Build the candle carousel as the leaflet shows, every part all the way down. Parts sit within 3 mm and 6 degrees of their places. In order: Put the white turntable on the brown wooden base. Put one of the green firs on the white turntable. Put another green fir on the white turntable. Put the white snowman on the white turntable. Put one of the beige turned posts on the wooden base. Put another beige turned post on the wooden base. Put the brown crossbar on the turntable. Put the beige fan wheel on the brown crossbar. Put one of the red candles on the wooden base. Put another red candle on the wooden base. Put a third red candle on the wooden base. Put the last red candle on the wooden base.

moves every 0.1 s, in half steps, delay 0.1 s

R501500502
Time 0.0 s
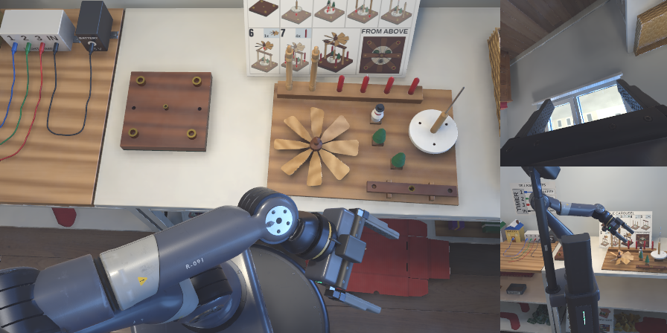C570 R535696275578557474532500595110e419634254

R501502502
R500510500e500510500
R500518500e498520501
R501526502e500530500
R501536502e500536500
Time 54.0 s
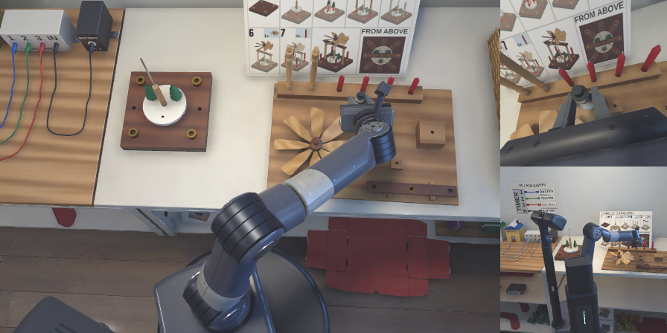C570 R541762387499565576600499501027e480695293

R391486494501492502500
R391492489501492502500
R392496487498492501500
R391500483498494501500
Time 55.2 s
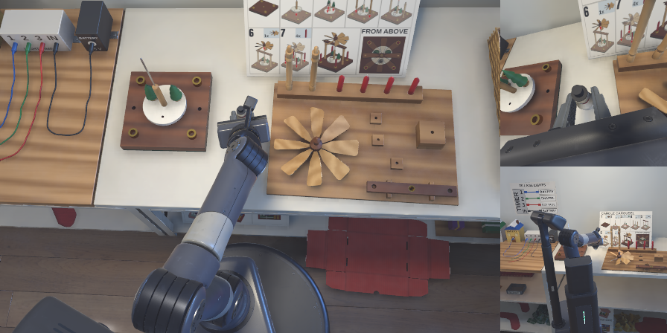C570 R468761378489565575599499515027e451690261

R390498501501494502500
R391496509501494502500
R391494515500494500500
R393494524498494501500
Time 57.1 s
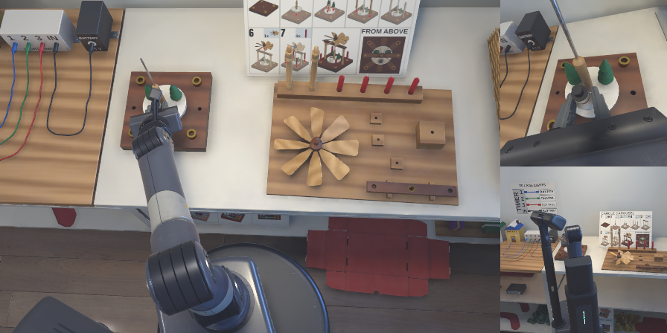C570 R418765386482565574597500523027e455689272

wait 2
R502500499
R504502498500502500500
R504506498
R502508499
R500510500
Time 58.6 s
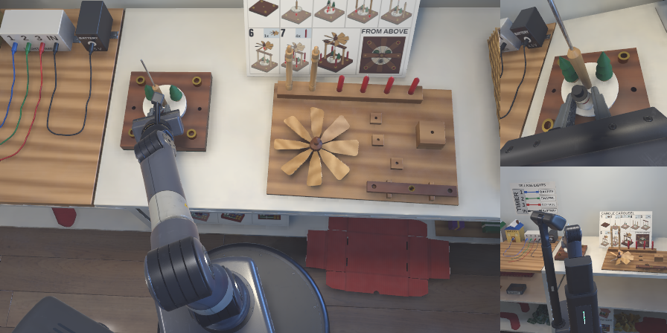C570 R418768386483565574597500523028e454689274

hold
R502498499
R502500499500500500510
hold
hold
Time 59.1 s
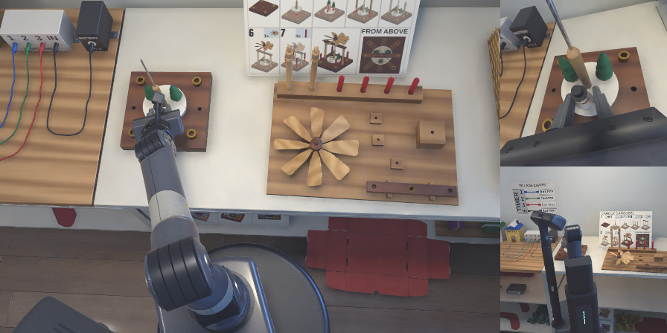C570 R418769385483565574597500523032e454689274

hold
hold
hold
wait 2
R503490488
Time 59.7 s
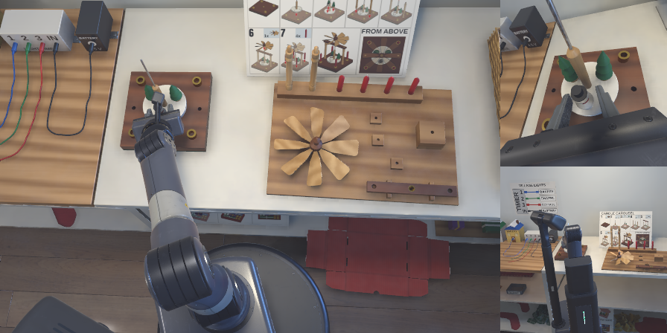C570 R418769385483565574597500523042e454689274

R507480475
R515472459
R523478451
R530494457
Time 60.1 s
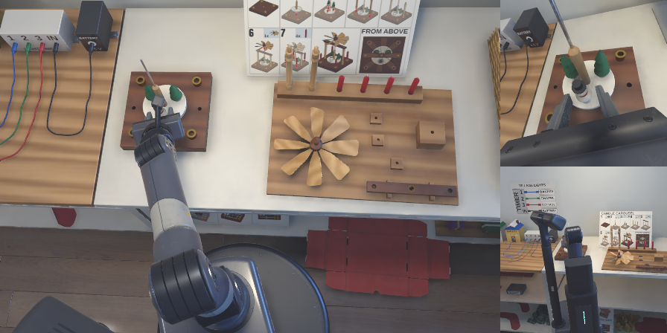C570 R419766382483565574597500523042e457690267

R537512474500502500497
R555512492500506500500
R575502507500508500500
R593492519500512500500
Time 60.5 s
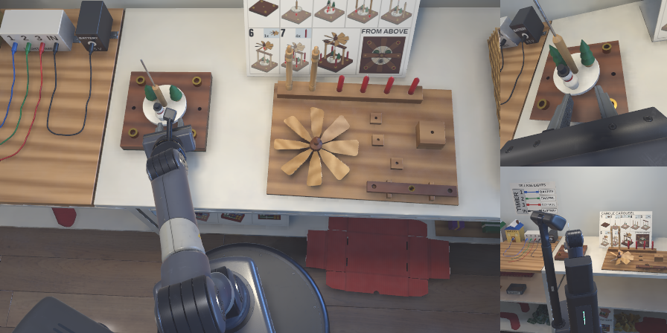C570 R428766374484565574598500521039e459691258

R602480526502516499500
R606474529501516497500
R607470533499516498500
R607470533500518500500
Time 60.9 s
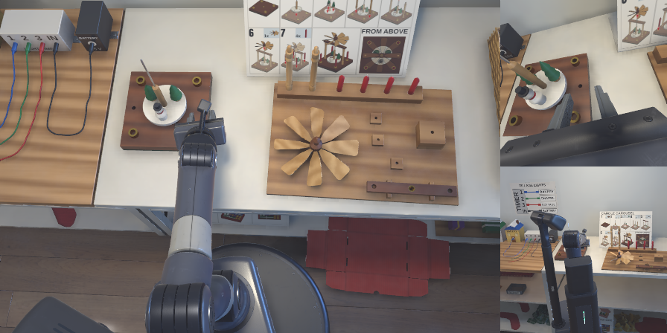C570 R449762379491565576599500511039e455691258

R607468533502518499500
R605470532502518499500
R605470534500520500500
R605470534499522498500
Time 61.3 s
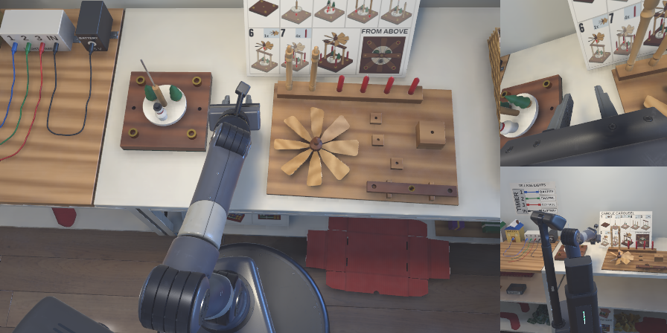C570 R469756385499564577600500501039e453690264

R600474531501522497500
R586488535502522499500
R568502538502520499500
R542514537501514497500
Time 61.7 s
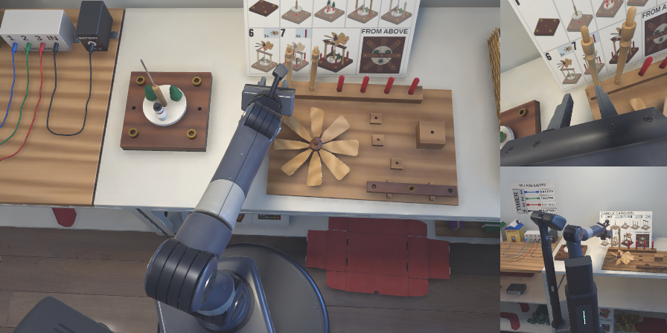C570 R490750392511564576599500486039e455689274

R520516526501508497500
R506510515
hold
hold
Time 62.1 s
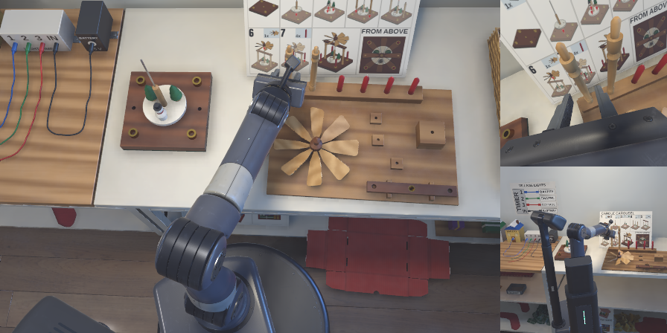C570 R498753400518564575597499477039e458690282

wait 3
R499498498
hold
R499500498
hold
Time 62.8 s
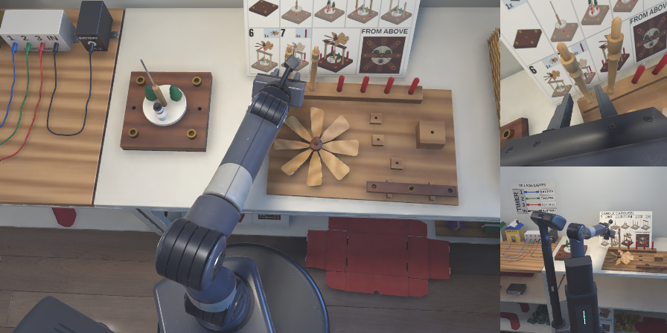C570 R498753399519563575597499477039e458690281

hold
R503510512501500502500
R506520524
R508526529
R508524529
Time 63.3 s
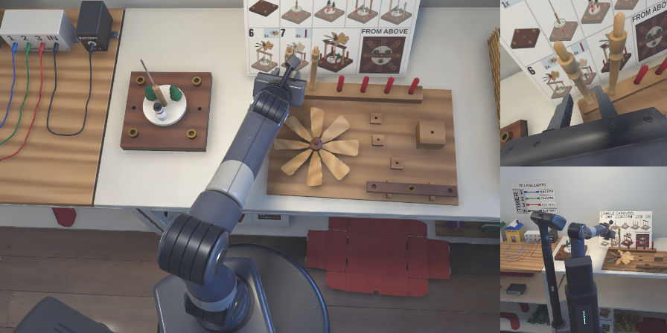C570 R499755402518563575597500477039e459690284

R508520523
R504512516
hold
hold
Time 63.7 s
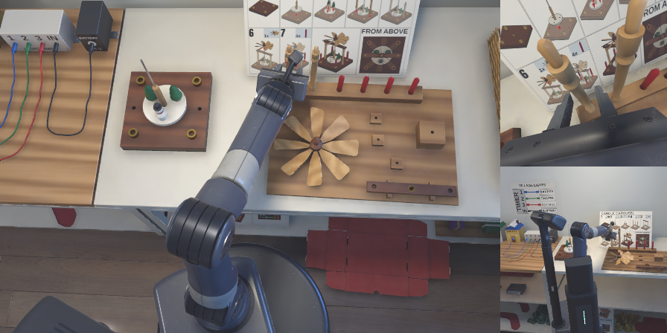C570 R500760407518563575597500477039e462691290

R500500500500500500469
hold
hold
hold
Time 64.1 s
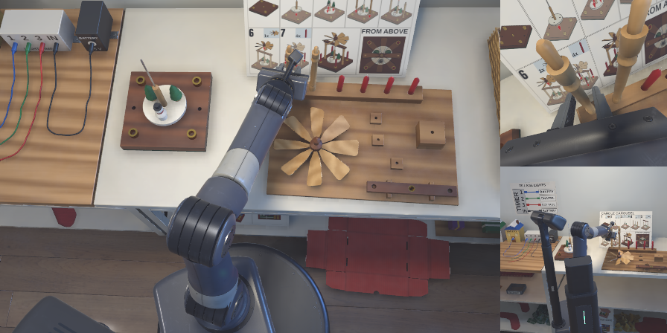C570 R500760407518563575597500477030e462692291

hold
hold
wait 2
R502492499
R502482499
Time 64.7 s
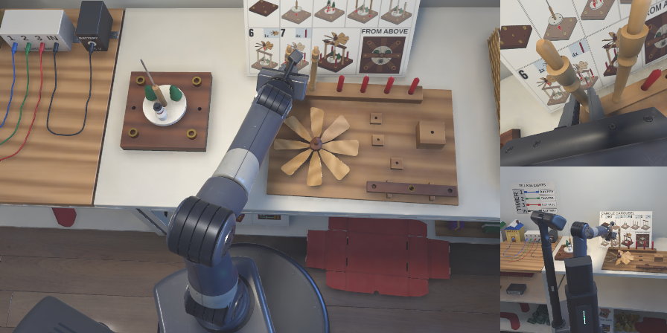C570 R500760407518563575597500477016e462692291

R500472500
R497464499
R490456496
R475448491500498500500
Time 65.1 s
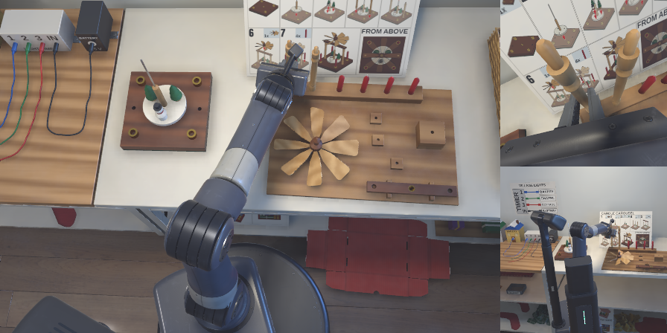C570 R500755407518563575597500477016e461691289

R453442481
R432440472500498500500
R419442467
R414446467
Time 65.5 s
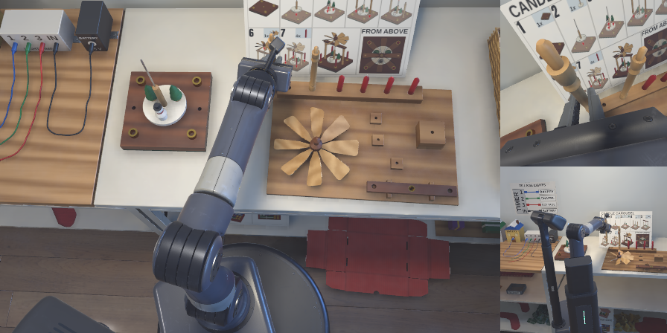C570 R488741403517563575597500478016e457690280

R410450466
R410454466
R407458465
R404462469500496500500
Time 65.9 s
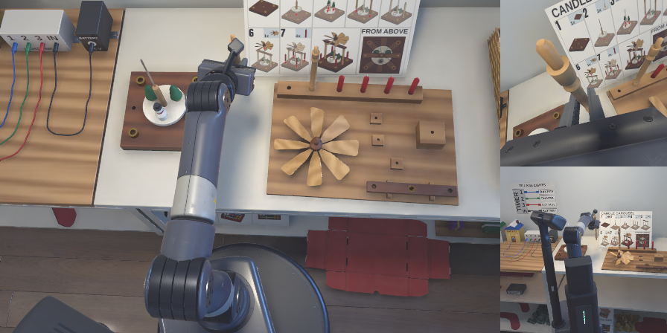C570 R469731395518563575597500478016e454690268

R401468470
R397474472501494502500
R394484475499492503500
R394490480498490501500
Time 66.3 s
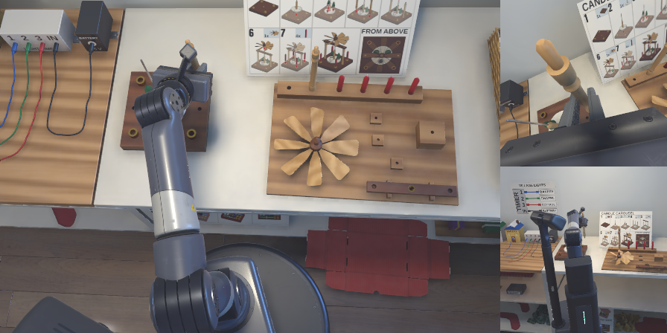C570 R447724388515563576598500481016e457690262

R393500484500488500500
R391512488500486500500
R390522492498482501500
R393530498498482501500
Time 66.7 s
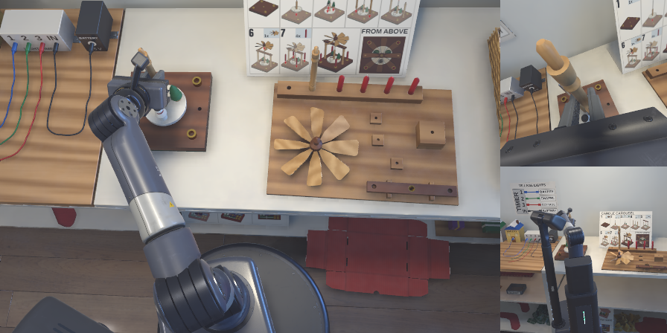C570 R424725385509563577599500489016e459690265

R401540507500482500500
R411552520500480500500
R430568534499480503500
R453576544499482503500
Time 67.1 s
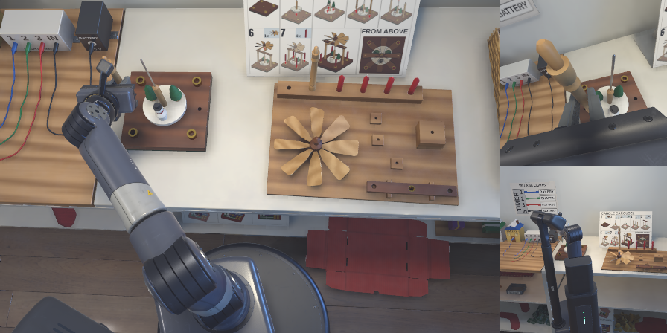C570 R404734387498564577600500503016e454689273

R472578542500482500500
R482574534500482500500
R491556519500486500500
R497538508501490502500
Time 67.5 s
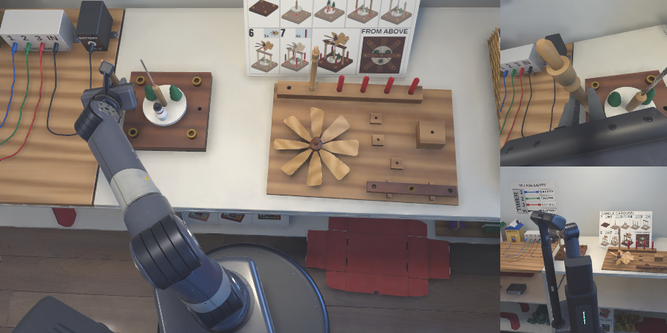C570 R397751395488564576599500515016e448690282

R501518502
R503506501500498500500
hold
hold
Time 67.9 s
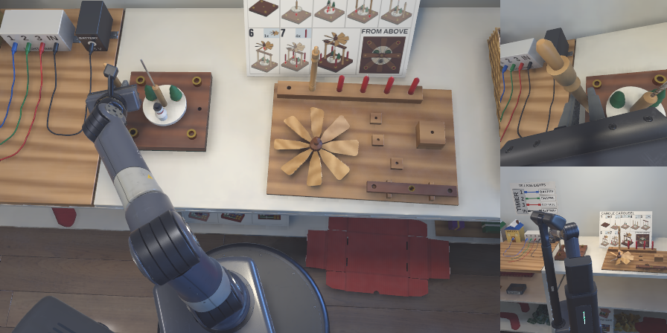C570 R397754396486564576598500519016e448690284

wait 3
R500500500
R500502500
R502506499
R502510499
R502510499
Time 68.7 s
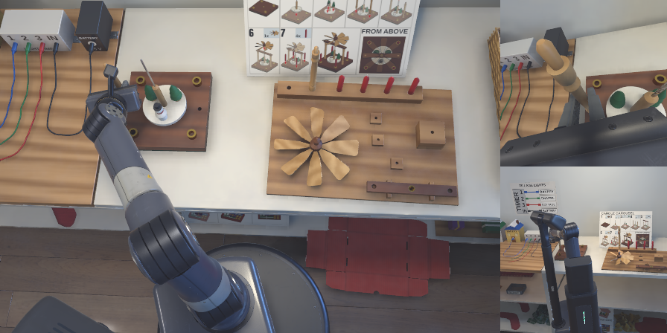C570 R397755396486564576598500519016e447690284

R502508499
R502508499
R500508500
R500510500498500501500
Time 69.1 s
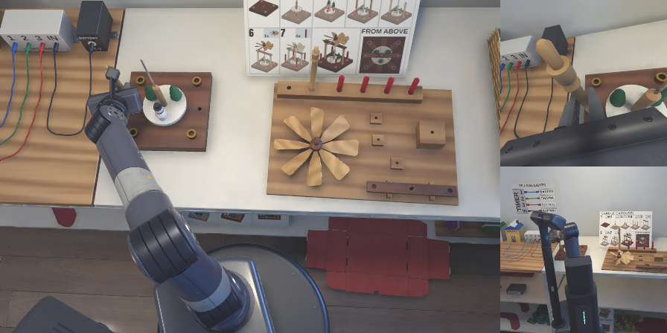C570 R397757396486564576598500519016e447691285

R502510499
R502510499
R502508499
R501508497
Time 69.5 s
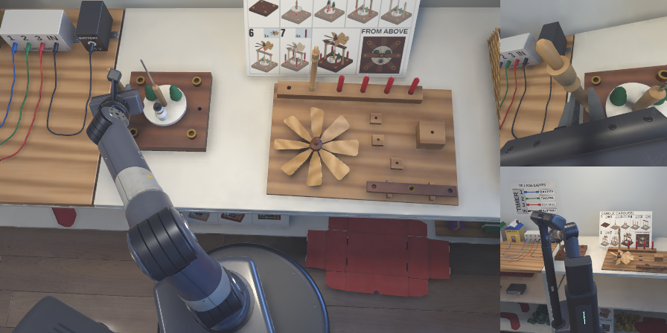C570 R397759396486564575598500519016e447691286

R501506497
hold
hold
R502500499500500500513
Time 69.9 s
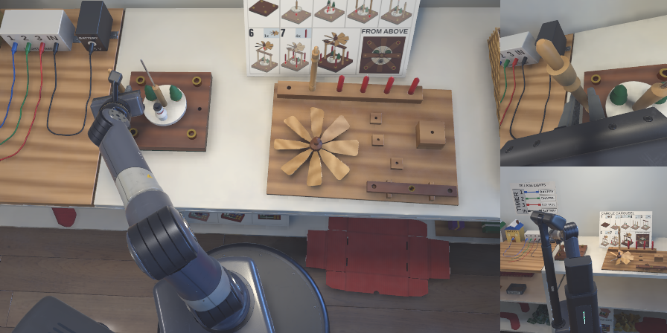C570 R397761396485564576598500519016e446691286

hold
hold
hold
hold
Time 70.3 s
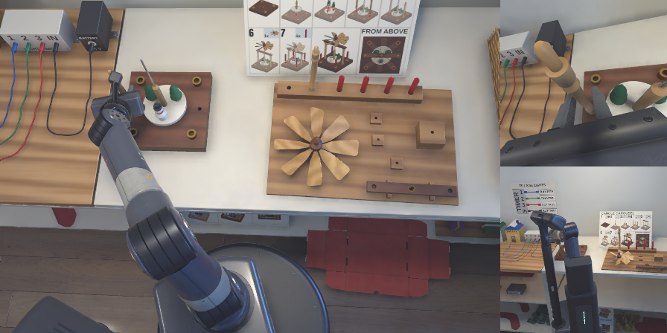C570 R397761396485564576598500519029e446691286

hold
hold
hold
hold
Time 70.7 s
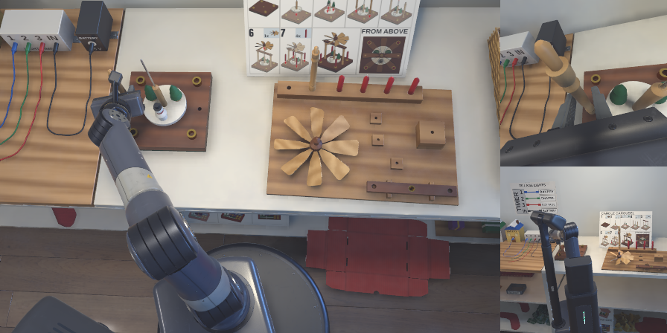C570 R397761396485564576598500519029e446691286

hold
hold
R502488488
R504476474
R508460457500502500500
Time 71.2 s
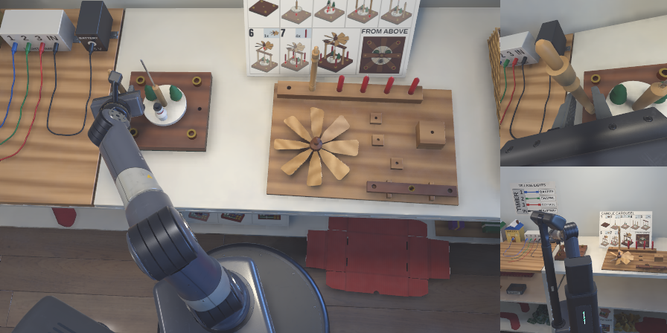C570 R397760395486564576598500519029e447691285

R511450443
R508442436
R508440438500502500510
R518446451500504500500
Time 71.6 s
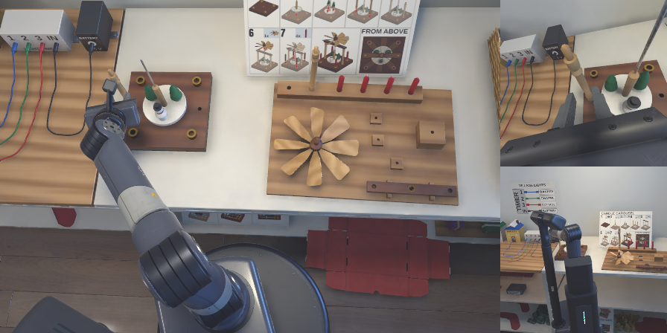C570 R398750384486564576598500518029e454689274

R536456467500506500500
R564464488497510499500
R588468504497516499500
R602474515500520500500
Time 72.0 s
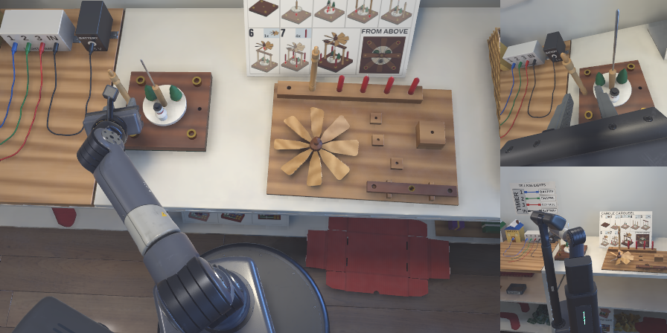C570 R406740376490564576599500513039e461690264

R607480522500520500500
R611484527500520500500
R610488529500522500500
R608490530500522500500
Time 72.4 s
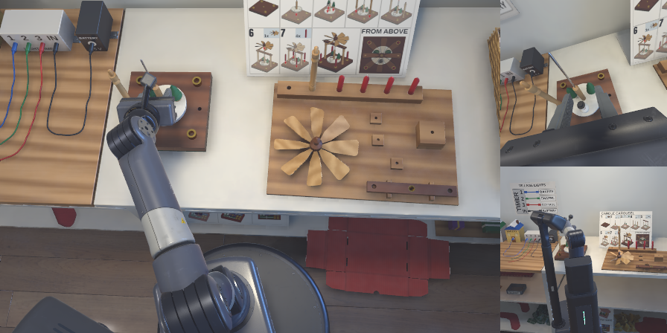C570 R429735380500564576600501499039e461691258

R609492532499520498500
R609496532499520498500
R610498529501520497500
R609500528502518499500
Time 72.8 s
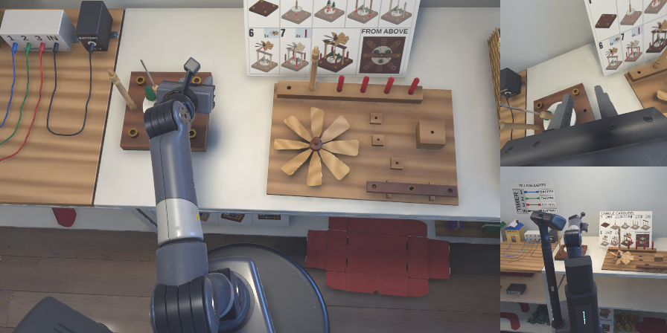C570 R452734387512565575599500484039e456690260

R609504526500516500500
R609510521500514500500
R609518517499512498500
R607524511
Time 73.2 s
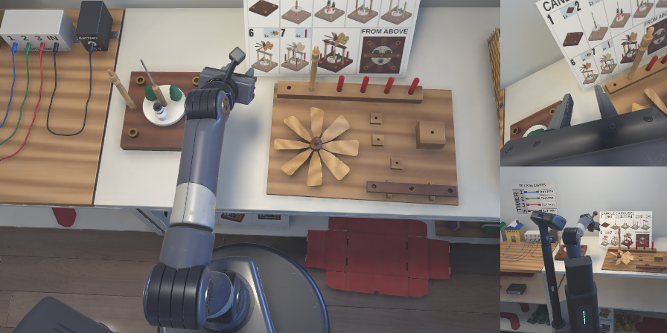C570 R475735392520565573596500473039e454690266

R605534508
R599542504
R595548503
R582550509502502499500
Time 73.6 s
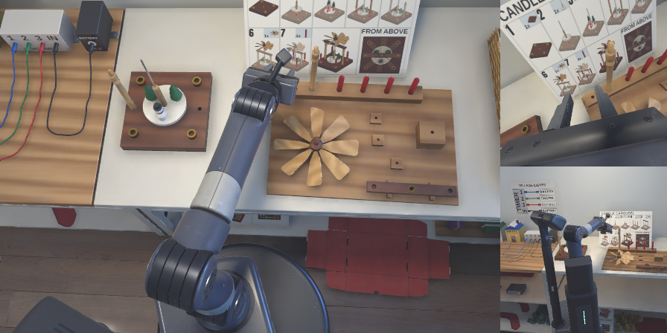C570 R497742394523565573596500471039e455689274

R567548515502504499500
R542536517500506500500
R524524516500506500500
R508512509
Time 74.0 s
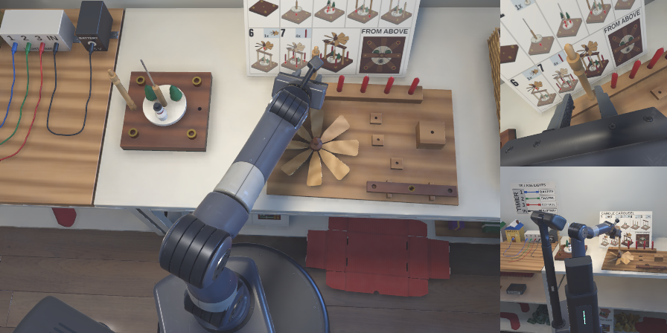C570 R511751397524565573595500469039e460690283

R502504504
hold
hold
R502510510
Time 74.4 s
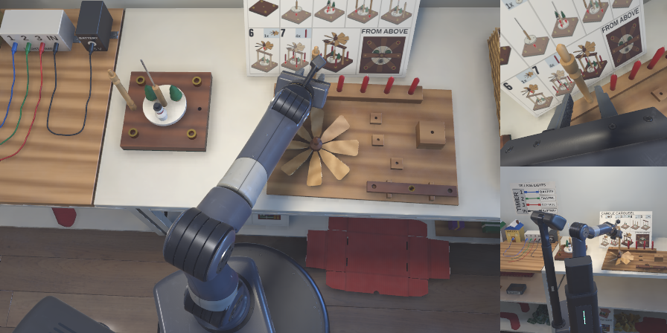C570 R513753399525564572594500467039e461691285

R507520521
R510526528
R510526528
R507518521500502500500
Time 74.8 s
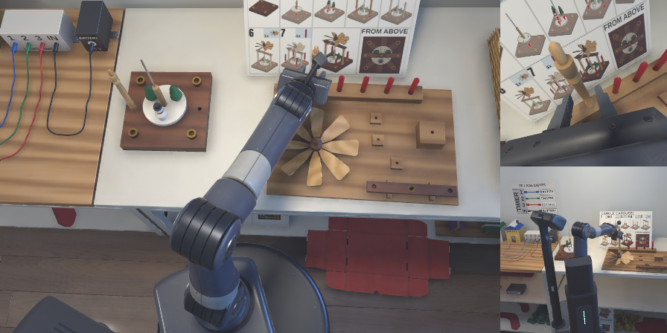C570 R514757403525565572594500467039e463691290

R505512513
R502506506
hold
hold
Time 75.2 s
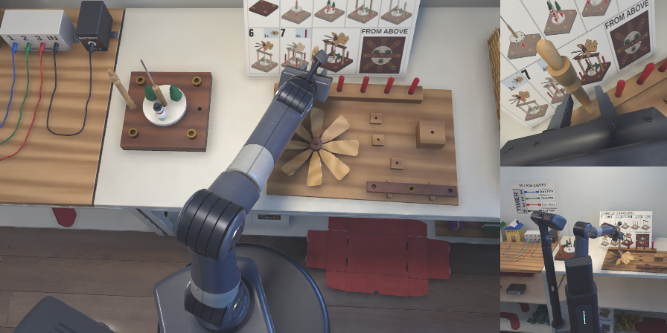C570 R515760406526565572594500466039e465693294

R500498500500500500469
hold
hold
hold
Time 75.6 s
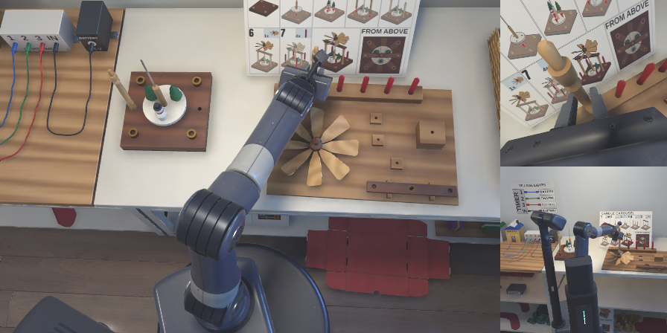C570 R515760406526565572594500466020e465693294

hold
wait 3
R502492499
R502484499
R500472500
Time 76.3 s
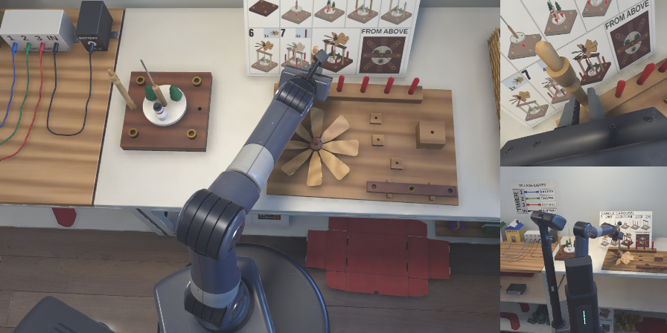C570 R515759406526565572594500466016e465693294

R497464499
R490456498500498500500
R477452497500496500500
R449452493500494500500
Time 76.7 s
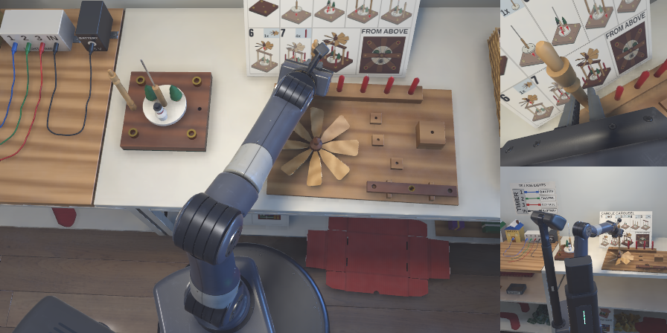C570 R515752406525565572594500467016e464692291

R424456489500490500500
R407464485500488500500
R402474483500486500500
R397482483500484500500
